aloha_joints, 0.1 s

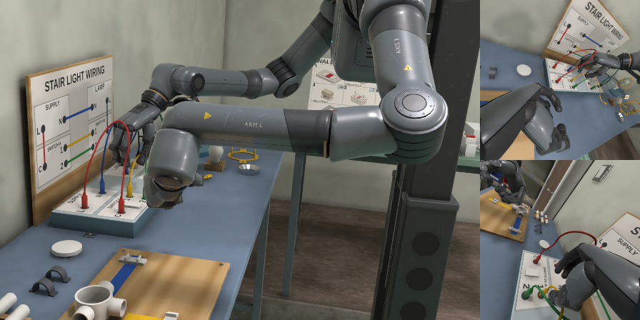R joints 31 18 -48 91 38 -51 -3, 562 79 980, 7 12 -99, 53 83 14, 33, tips 17 20 123, 26 69 125, 6 69 125, -13 40 67. L joints -15 53 2 107 103 -70 21, 395 279 1004, -39 -83 -41, -87 19 45, 12, tips 18 -27 108, 26 -66 109, 6 -44 75, -13 -40 66. Torso joints 832. Base. Camera 194 1232 1366, 10 -95 -30, -99 -12 6
[-0.265, 0.918, 0.028, 1.865, 1.802, -1.217, 0.358, 0.12, 0.018, -0.027, 0.108, 0.026, -0.066, 0.109, 0.006, -0.044, 0.075, -0.013, -0.040, 0.066, 0.545, 0.319, -0.842, 1.587, 0.665, -0.897, -0.052, 0.34, 0.017, 0.020, 0.123, 0.026, 0.069, 0.125, 0.006, 0.069, 0.125, -0.013, 0.040, 0.067, 0.832, 0.000, 0.000, 0.000]

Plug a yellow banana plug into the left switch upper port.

[-0.265, 0.918, 0.028, 1.864, 1.801, -1.217, 0.356, 0.12, 0.018, -0.026, 0.108, 0.026, -0.066, 0.109, 0.006, -0.044, 0.074, -0.013, -0.040, 0.066, 0.572, 0.340, -0.812, 1.706, 0.667, -1.012, 0.011, 0.31, 0.017, 0.023, 0.124, 0.026, 0.069, 0.125, 0.006, 0.069, 0.124, -0.013, 0.040, 0.067, 0.832, 0.000, 0.000, -0.001]
